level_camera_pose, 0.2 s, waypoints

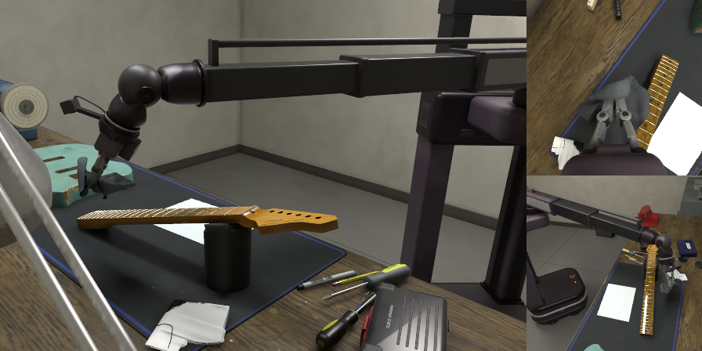R -297 303 794, -49 87 2, 4 0 100, 2. Camera 484, 1 34 94, 100 -3 0
R426576449451587502504500600002

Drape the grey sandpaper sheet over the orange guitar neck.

R426575449451587502504500600004
